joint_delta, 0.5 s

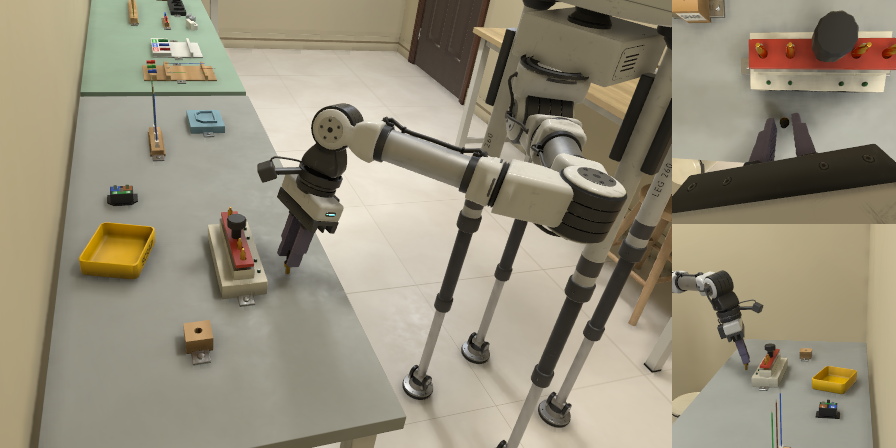R joints -47 92 84 110 -80 -85 125, 770 -72 39, 28 -4 -96, -14 -99 0, 22. Torso joints 525. Camera 1245 510 590, -59 -60 -54, -76 64 11

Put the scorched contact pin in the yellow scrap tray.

R500500500501500501500478
